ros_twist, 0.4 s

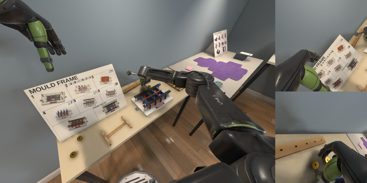R 677 -249 45, 2 -2 -100, 88 -48 2, 38, tips 15 20 124, 23 73 125, 6 74 125, -10 40 66, -21 39 59. L 443 127 424, 0 0 -100, -100 0 0, 96, tips 15 12 123, 21 -106 124, 4 -106 125, -13 -107 122, -28 -104 102. Base. Camera 103 -24 547, 70 -22 -68, -29 -96 0

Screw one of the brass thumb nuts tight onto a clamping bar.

right_twist: {linear: {x: 0.000, y: -0.003, z: -0.007}, angular: {x: 0.00, y: 0.00, z: 0.00}}
right_gripper: {position: 0.039}
right_thumb: {thumb_x: 0.000, thumb_y: 0.000, thumb_z: 0.000}
right_index: {index_x: 0.000, index_y: 0.000, index_z: 0.000}
right_middle: {middle_x: 0.000, middle_y: 0.000, middle_z: 0.000}
right_ring: {ring_x: 0.000, ring_y: 0.000, ring_z: 0.000}
right_little: {little_x: 0.000, little_y: 0.000, little_z: 0.000}
left_twist: {linear: {x: 0.000, y: 0.000, z: 0.000}, angular: {x: 0.00, y: 0.00, z: 0.00}}
left_gripper: {position: 0.096}
left_thumb: {thumb_x: 0.000, thumb_y: 0.000, thumb_z: 0.000}
left_index: {index_x: 0.000, index_y: 0.000, index_z: 0.000}
left_middle: {middle_x: 0.000, middle_y: 0.000, middle_z: 0.000}
left_ring: {ring_x: 0.000, ring_y: 0.000, ring_z: 0.000}
left_little: {little_x: 0.000, little_y: 0.000, little_z: 0.000}
cmd_vel: {linear: {x: 0.000, y: 0.000}, angular: {z: 0.000}}
